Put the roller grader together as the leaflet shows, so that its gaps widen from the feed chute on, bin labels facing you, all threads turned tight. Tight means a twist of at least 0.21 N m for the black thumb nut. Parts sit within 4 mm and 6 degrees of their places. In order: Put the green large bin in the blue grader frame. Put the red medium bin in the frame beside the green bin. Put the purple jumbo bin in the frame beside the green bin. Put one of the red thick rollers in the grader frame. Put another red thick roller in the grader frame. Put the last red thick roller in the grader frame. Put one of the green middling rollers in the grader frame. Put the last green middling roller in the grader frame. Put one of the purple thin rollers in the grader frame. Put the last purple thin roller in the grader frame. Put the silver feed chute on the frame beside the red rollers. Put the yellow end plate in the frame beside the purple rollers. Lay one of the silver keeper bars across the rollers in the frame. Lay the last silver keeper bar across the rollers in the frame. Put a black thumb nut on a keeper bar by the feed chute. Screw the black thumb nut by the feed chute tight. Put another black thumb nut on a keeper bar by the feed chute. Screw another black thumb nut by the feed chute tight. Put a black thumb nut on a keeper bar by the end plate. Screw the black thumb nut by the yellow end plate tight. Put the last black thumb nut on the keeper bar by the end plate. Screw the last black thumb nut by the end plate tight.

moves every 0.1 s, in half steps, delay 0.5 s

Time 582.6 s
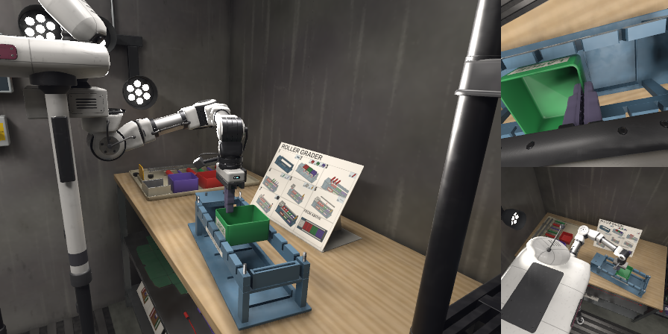C516 R486602464499600500463500593003e461540551

R500532500
R500522500
R500518498
R500512500
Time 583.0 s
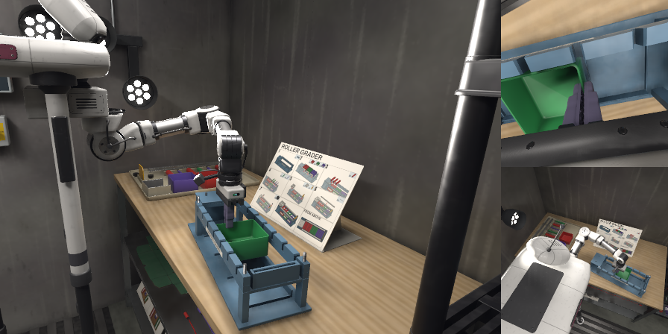C516 R486614464499600500463500593003e462545551

hold
hold
R500500500
hold
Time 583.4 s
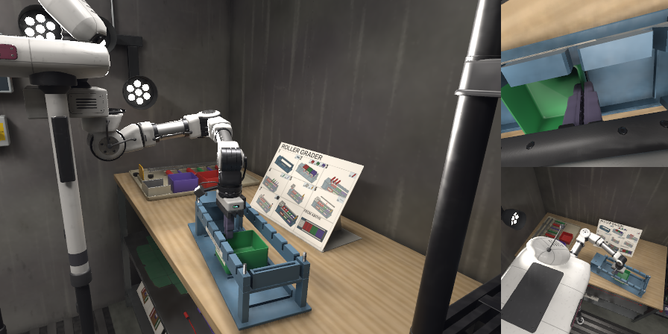C516 R486620464500600500463500593003e463548550

R500500500500500500510
hold
hold
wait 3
R500482500
